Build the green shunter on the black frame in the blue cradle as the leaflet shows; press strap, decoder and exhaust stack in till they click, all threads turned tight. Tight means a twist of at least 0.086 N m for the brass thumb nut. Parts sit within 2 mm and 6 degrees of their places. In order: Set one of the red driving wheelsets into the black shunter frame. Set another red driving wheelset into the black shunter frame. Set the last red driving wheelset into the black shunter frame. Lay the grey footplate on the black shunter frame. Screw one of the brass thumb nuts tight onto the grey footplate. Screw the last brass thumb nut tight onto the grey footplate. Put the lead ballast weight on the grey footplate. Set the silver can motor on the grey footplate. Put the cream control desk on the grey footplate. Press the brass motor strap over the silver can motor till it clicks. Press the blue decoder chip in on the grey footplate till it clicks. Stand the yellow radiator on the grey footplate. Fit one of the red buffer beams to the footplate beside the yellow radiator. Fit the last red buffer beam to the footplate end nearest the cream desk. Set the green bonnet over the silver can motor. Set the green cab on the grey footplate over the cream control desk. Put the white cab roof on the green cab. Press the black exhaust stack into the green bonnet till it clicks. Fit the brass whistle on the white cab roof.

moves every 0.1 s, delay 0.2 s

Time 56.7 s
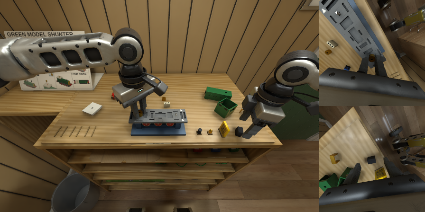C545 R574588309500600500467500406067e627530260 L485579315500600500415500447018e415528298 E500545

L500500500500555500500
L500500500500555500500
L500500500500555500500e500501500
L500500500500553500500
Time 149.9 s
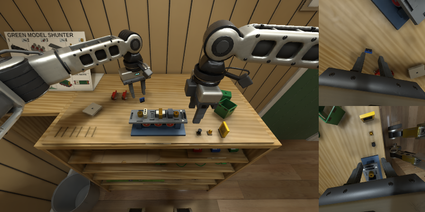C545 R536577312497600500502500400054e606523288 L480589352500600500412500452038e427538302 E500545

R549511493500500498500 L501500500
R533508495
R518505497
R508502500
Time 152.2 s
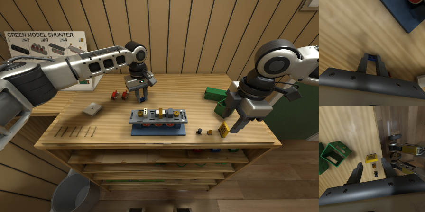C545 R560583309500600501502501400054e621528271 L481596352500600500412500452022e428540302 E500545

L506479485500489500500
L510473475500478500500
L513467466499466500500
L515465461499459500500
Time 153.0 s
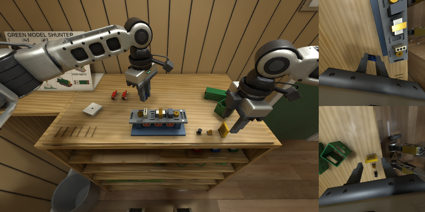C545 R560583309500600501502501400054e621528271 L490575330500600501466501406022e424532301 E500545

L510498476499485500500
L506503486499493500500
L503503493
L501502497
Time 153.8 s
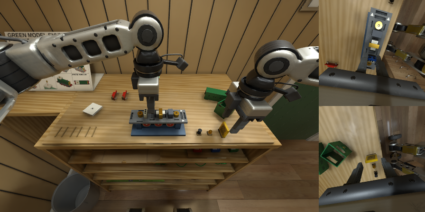C545 R560583309500600501502501400054e621528271 L495572316500600500501500400022e426531302 E500545

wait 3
R500504501 L500506500
R500509502499500500500 L500512500
R499516501 L500515500
R499521500 L500514500501500499500
R500518500 L501511500
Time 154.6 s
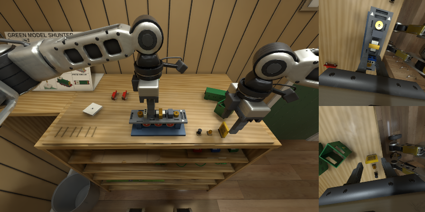C545 R560586310500600500502500400054e621529272 L495576316500600500501500400022e425533302 E500545

R500512500 L500508500
L500506500
L500506500
L500508500
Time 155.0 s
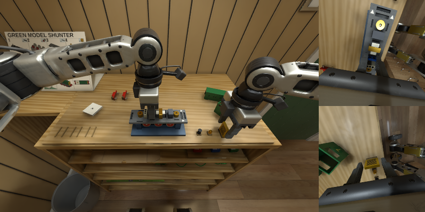C545 R559593310500600499502499400054e621531272 L496580316501600501501501400022e425535302 E500545

L500510500
L499510500
hold
hold
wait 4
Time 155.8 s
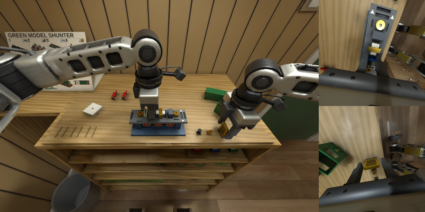C545 R559592310500600500502500400054e621531273 L496580316501600501501501400022e425535302 E500545

R500501502
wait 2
R500500501
hold
L499509500
L499504500
L499500500
L499499500
hold
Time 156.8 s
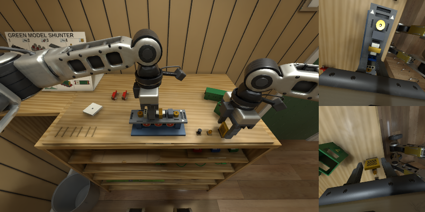C545 R559593310500600500502500400054e621531272 L496580316501600501501501400022e425535302 E500545

hold
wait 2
R500500500500500500481 L500498500500500500540
L500498500500500500540
L500499500500500500533
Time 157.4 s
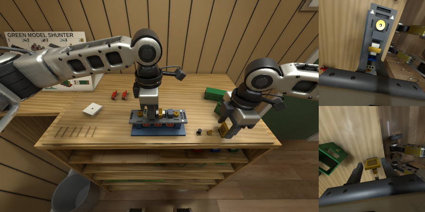C545 R559592310500600500502500400054e621531272 L495580316501600501501501400023e425535302 E500545

hold
hold
hold
R500497500 L500497500
R500492500 L500490500
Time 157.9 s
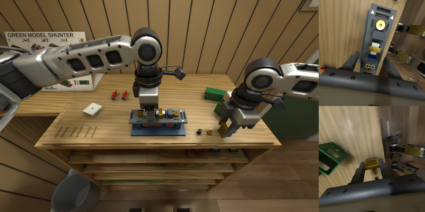C545 R559592310500600499502499400039e621531272 L495579316501600501501501400070e425535302 E500545

R496486501 L498484502
R489483502 L495482505
R477479505 L486488513
R465474506e476485529 L474497525499500501500
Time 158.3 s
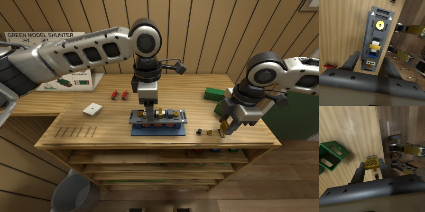C545 R557587310500600500502500400039e620530274 L494573317501600501501501400070e424532302 E500545

R455471508e469482534 L464506535
R450471510e461482536 L459513540500499501500
R450475509500500500500e458484533 L458518542
R454481508e460487527 L457521542500500502500
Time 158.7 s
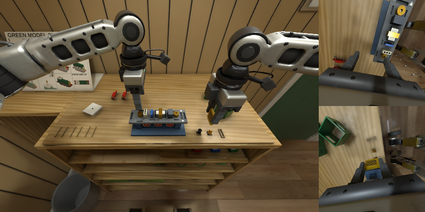C545 R539575314500600500502500400039e606522288 L480575330500600500501500400070e417533299 E500545

R463489507e468491519 L457522541
R475496505 L458522541501500501500
R485500503 L461520538501500501500
R493501501 L466516533e504500503
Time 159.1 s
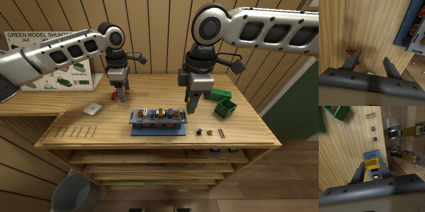C545 R523569316500600500502500400039e592518297 L461584348498600499502499400070e413536297 E500545

R497501500 L475511525501500501500
L485506516
L494503508
hold
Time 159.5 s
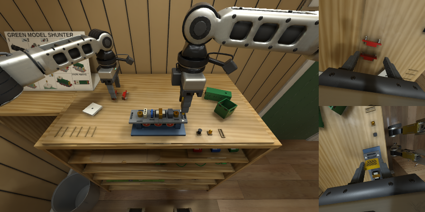C545 R520569316500600500502500400039e590518298 L450589359497600500501500400070e414537297 E500545

hold
hold
L500500500
hold
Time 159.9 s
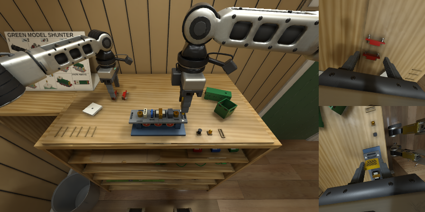C545 R521570316500600500502500400039e590518298 L449589360497600500502500400070e415537297 E500545

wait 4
R500500499
hold
hold
hold
R501506500 L500507500
R501512500501500500500 L501515500
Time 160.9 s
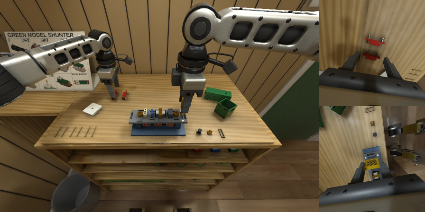C545 R521570316500600500502500400039e590518298 L449589360497600500502500400070e415537297 E500545

R500513500 L501518500
R500511500 L501516500
R500509500 L500509499
R500506500 L500503500
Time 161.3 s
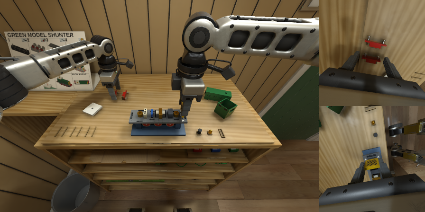C545 R521574316500600501502501400039e591521298 L449595360497600500502500400070e415540297 E500545

R500503499 L500500500500500501500
L500500500
hold
hold
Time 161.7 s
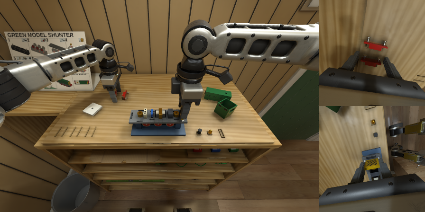C545 R521576316500600501502501400039e591521298 L450597360496600500501500400070e415540298 E500545

hold
R500501500500500500515 L500500500500500500481
hold
hold
hold
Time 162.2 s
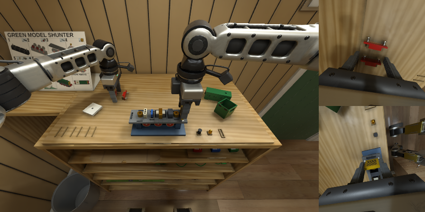C545 R521576316500600501502501400054e591522298 L449597360496600500501500400057e415540297 E500545

R500496500 L500496500
R500488500 L500488500500500500495
R501481501 L502482499
R502479502 L507482496
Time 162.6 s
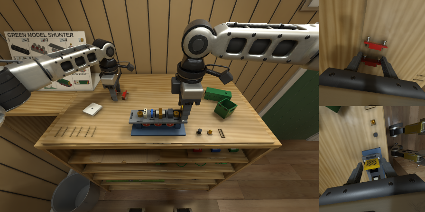C545 R521574316500600501502501400054e591521298 L449595360496600500501500400055e415539297 E500545

R510485508500501500500 L518483490
R522494518500503500500 L532481482500500499500
R535504528499506500500e519504490 L544479476
R544512536500508500500e520506489 L551478471
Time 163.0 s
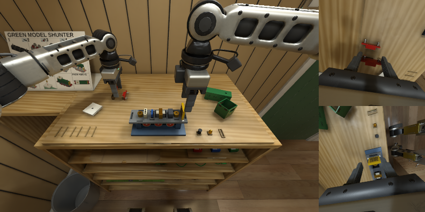C545 R526568320500600501500501400054e594519296 L457586356497600500501500400055e416536298 E500545

R548516540500510500500 L554479469499500499500
R549518540500512500500 L555479469e523490509
R548520539500513499500 L555480469e529489509
R548520540501512499500 L556482468500500499500e532489508
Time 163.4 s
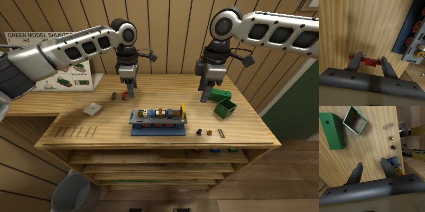C545 R545574337499600500485500401054e602523292 L480578343498600500502500400055e423533301 E500545

R545519537501510500500 L556484468
R540515533501508500500 L556485468499500499500
R530510526501505500500 L556487468499500498500
R517506516 L554491469
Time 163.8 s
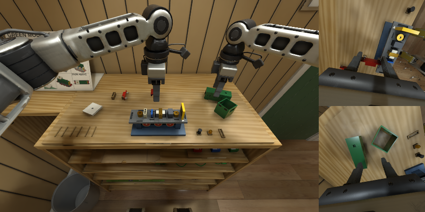C545 R565582353500600500470500405054e602527292 L505570329498600500502500400055e439528304 E500545

R508502508500501499500 L545494474
L533497481
L520500488
L511501494
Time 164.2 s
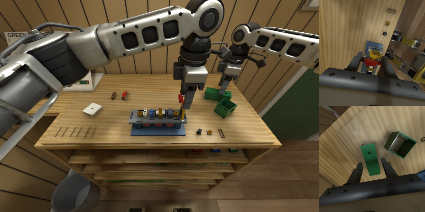C545 R570584358500600500467500406054e601528293 L525567318499600500502500400055e456527304 E500545

L505501498
hold
hold
hold
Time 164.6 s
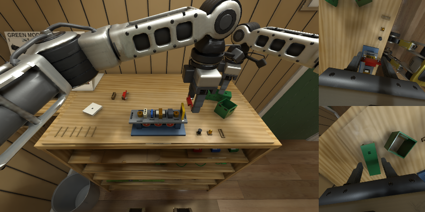C545 R570583358500600500467500406054e601528293 L528567316500600500502500400055e459527304 E500545

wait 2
L499506500e497498500
Re501497499 L499513500e496503500
L500517500
L500520500500501501500
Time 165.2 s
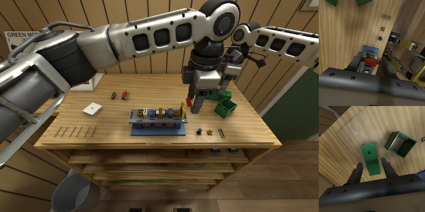C545 R570583358500600500467500406054e601528293 L528570316500600500502500400055e458527304 E500545

L500521500
L500521500
L499517500
L500514500
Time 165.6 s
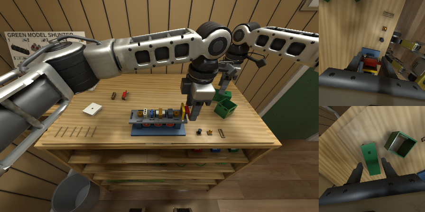C545 R570583358500600500467500406054e601528293 L528579316499600500501500400055e458532304 E500545

L499511500
L499507500
L498504500
hold
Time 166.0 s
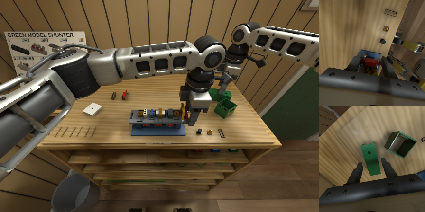C545 R570583358500600500467500406054e601528293 L528584316499600500501500400055e457535304 E500545

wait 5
L500500500500500500500
hold
hold
hold
L500500500500500500510
L500500500500500500506
hold
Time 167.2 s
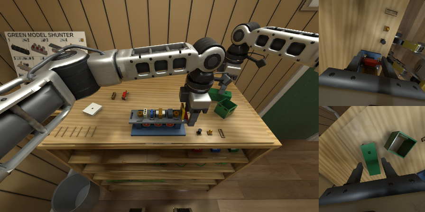C545 R570583358500600500467500406054e601528293 L528584316499600500501500400055e457535304 E500545

hold
L499497500
L498489500
L496478502500496500500
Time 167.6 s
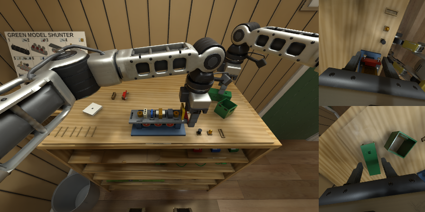C545 R570583358500600500467500406054e601528293 L528584316499600500501500400061e457535304 E500545

L492465505500488500500
L485458511500476500500
L475462518500463500500e481474500
L467474524500453500500e473474499
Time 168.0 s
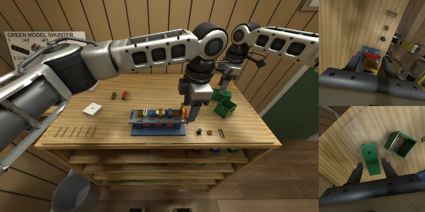C545 R570583358500600500467500406054e601528293 L525572318499600500514500401061e454528305 E500545

L463489526500450500500e470486499
L463500525500450499500e469497499
L465508524501450500500e473503499
L467512523501449500500e475505498
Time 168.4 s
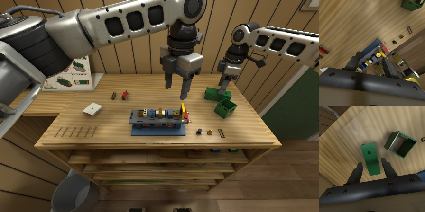C545 R570583358500600500467500406054e601528293 L510563328500600500574500433061e442522304 E500545

L468515522501449500500e478506498
L469516522500450500500e481508498
L469517521500450500500e483508498
L469518521501449501500e484507497
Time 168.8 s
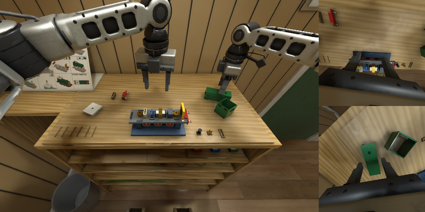C545 R570583358500600500467500406054e601527293 L496568337500600501600500503061e432524303 E500545

L468520521501449501500e485508497
L467521522501450501500e488509498
L466522524501450500500e489511498
L464524524500452500500e492511499
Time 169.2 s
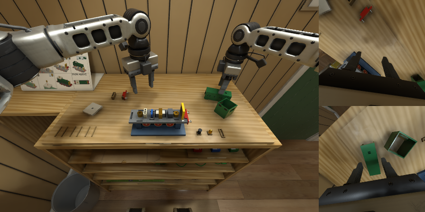C545 R570583358500600500467500406054e601528293 L482577347498600501569500572061e425528302 E500545

L464524525500457501500e493514498
L468520521501467501500
L478513515501482501500
L488506509
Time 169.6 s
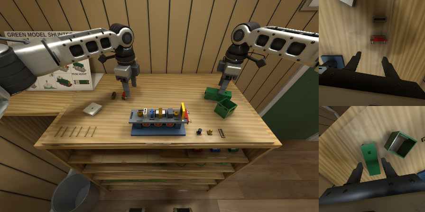C545 R570583358500600500467500406054e601527293 L466587357497600499508501600061e422534301 E500545

L496502503
hold
L500500500500500500500
hold
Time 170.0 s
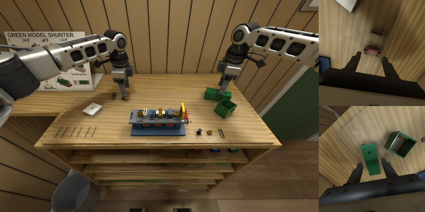C545 R570583358500600500467500406054e601528293 L462589360497600500498500600061e422534301 E500545

hold
L500500500500500500509
hold
hold
hold
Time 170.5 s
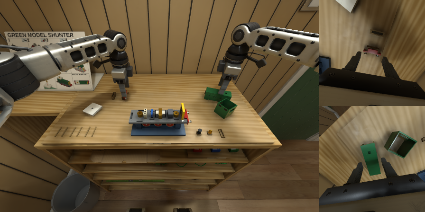C545 R570583358500600500467500406054e601528293 L462589360497600500498500600070e422535301 E500545

hold
L500506499
L501513499
L500517500
L500516501
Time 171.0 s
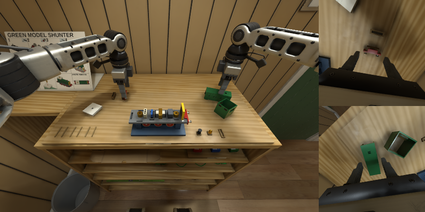C545 R570583358500600500467500406054e601528293 L462591360497600500498500600070e422536301 E500545

L500511500
hold
hold
L500500500500500500481
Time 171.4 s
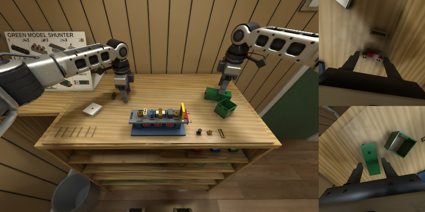C545 R570583358500600500467500406054e601528293 L462597360497600500498500600070e423538301 E500545

hold
hold
hold
L500499500
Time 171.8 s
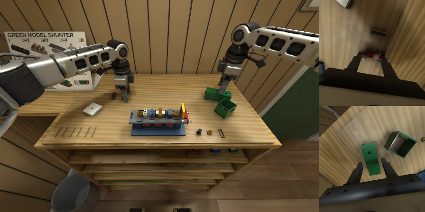C545 R570583358500600500467500406054e601528293 L462597360497600500498500600055e423538301 E500545

L500493500500500500495
L500485500
L501482497500502500500
L502483494500505500500
L503486488500517500500
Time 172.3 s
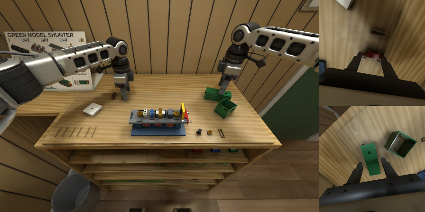C545 R570583358500600500467500406054e601528293 L462593360497600500499500600055e422536301 E500545

L504487482500531500500e485491495
L506488478499541499500
R500500500 L506489477499548499500
L506491478499551499500
